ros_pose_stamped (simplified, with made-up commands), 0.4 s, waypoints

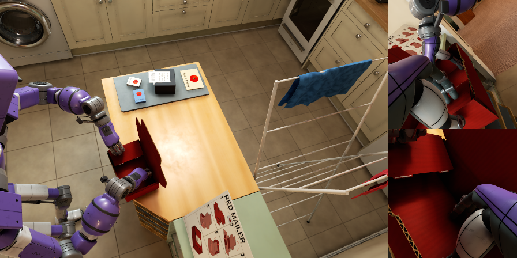R 498 -72 817, 2 0 -100, 80 60 1, 73, tips 15 1 124, 21 88 126, 4 91 125, -12 91 122. L 437 83 876, 19 -18 -96, -18 96 -22, 28, tips 15 -24 124, 21 -67 126, 4 -67 125, -12 -67 122. Base. Camera 486 -489 1986, 26 45 -86, 94 -33 11
right_pose: {position: {x: 0.4981, y: -0.0716, z: 0.8166}, orientation: {x: 0.447, y: 0.894, z: 0.004, w: 0.007}}
right_gripper: {position: 0.0732}
right_thumb: {thumb_x: 0.0145, thumb_y: 0.0011, thumb_z: 0.1239}
right_index: {index_x: 0.0205, index_y: 0.0880, index_z: 0.1255}
right_middle: {middle_x: 0.0038, middle_y: 0.0906, middle_z: 0.1249}
right_ring: {ring_x: -0.0122, ring_y: 0.0909, ring_z: 0.1216}
left_pose: {position: {x: 0.4368, y: 0.0828, z: 0.8756}, orientation: {x: -0.101, y: 0.986, z: -0.102, w: 0.087}}
left_gripper: {position: 0.0276}
left_thumb: {thumb_x: 0.0151, thumb_y: -0.0243, thumb_z: 0.1243}
left_index: {index_x: 0.0212, index_y: -0.0668, index_z: 0.1257}
left_middle: {middle_x: 0.0040, middle_y: -0.0671, middle_z: 0.1254}
left_ring: {ring_x: -0.0124, ring_y: -0.0670, ring_z: 0.1220}
base: {forward: 0.0000, left: 0.0000, turn_left: 0.000}

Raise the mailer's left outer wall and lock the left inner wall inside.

right_pose: {position: {x: 0.4959, y: -0.0714, z: 0.8297}, orientation: {x: 0.435, y: 0.900, z: 0.009, w: 0.010}}
right_gripper: {position: 0.0710}
right_thumb: {thumb_x: 0.0148, thumb_y: 0.0046, thumb_z: 0.1247}
right_index: {index_x: 0.0207, index_y: 0.0891, index_z: 0.1257}
right_middle: {middle_x: 0.0038, middle_y: 0.0907, middle_z: 0.1250}
right_ring: {ring_x: -0.0122, ring_y: 0.0911, ring_z: 0.1216}
left_pose: {position: {x: 0.4387, y: 0.0817, z: 0.8450}, orientation: {x: -0.099, y: 0.988, z: -0.034, w: 0.113}}
left_gripper: {position: 0.0158}
left_thumb: {thumb_x: 0.0152, thumb_y: -0.0302, thumb_z: 0.1227}
left_index: {index_x: 0.0212, index_y: -0.0592, index_z: 0.1242}
left_middle: {middle_x: 0.0040, middle_y: -0.0630, middle_z: 0.1248}
left_ring: {ring_x: -0.0124, ring_y: -0.0588, ring_z: 0.1220}
base: {forward: 0.0000, left: 0.0001, turn_left: 0.000}
